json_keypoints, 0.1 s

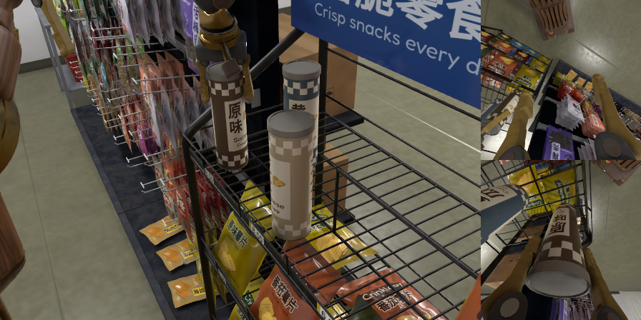R 558 -302 161, 25 7 -97, -26 96 0, 67. L 430 -10 284, 0 1 -100, 0 100 1, 100. Camera -195 -597 533, 79 29 -55, 31 -95 -7
{"right": {"points": [527.9, -309.7, 276.6, 569.6, -343.7, 160.9, 546.8, -259.8, 160.7]}, "left": {"points": [430.3, -10.7, 404.4, 430.1, 49.9, 284.7, 430.2, -70.1, 284.1]}}

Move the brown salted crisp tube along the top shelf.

{"right": {"points": [528.5, -309.8, 275.7, 574.3, -359.7, 159.9, 542.7, -244.0, 159.6]}, "left": {"points": [430.3, -10.9, 404.3, 430.2, 49.7, 284.6, 430.3, -70.3, 284.1]}}
